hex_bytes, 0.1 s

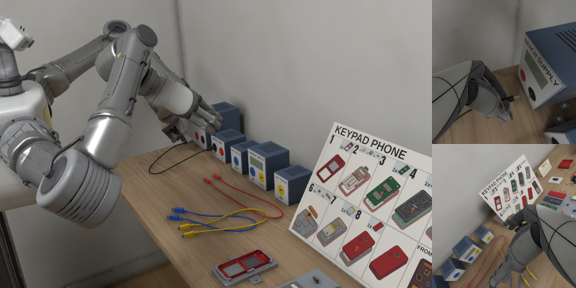R -74 340 1037, 24 66 72, 81 28 -52, 104, tips 9 -10 133, 25 112 135, 7 113 135, -11 113 131. L -154 624 1562, 51 86 3, 48 -26 -84, 0, tips 18 -40 122, 19 -60 123, 7 -49 67, -11 -46 60. Base. Camera 670, -3 38 92, 100 8 0

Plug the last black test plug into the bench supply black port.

80080080080080080000080080080080080080080080080080080080081B801823800800800FFF8007F37F580480D7F4800800800800800800800800800
